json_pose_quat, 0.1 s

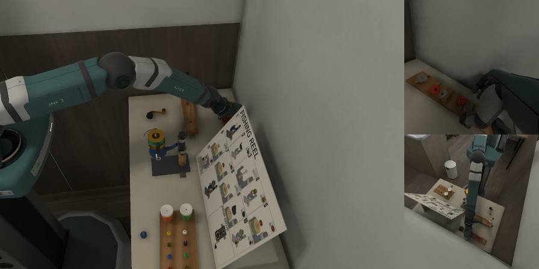R 737 336 37, -3 27 -96, 100 6 -2, 18, tips 17 24 107, 17 69 107, 7 44 74. Base. Camera 529 -512 973, 7 63 -77, 100 -7 4
{"arm": {"position": [0.737, 0.336, 0.037], "rotation": [0.107, -0.678, -0.722, -0.089], "gripper": 0.018, "thumb": [0.017, 0.024, 0.107], "index": [0.017, 0.069, 0.107], "middle": [0.007, 0.044, 0.074]}, "base": [0.000, 0.000, 0.000]}

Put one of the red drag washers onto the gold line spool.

{"arm": {"position": [0.736, 0.339, 0.033], "rotation": [0.107, -0.677, -0.723, -0.089], "thumb": [0.017, 0.023, 0.107], "index": [0.017, 0.070, 0.107]}, "base": [0.000, 0.000, -0.001]}
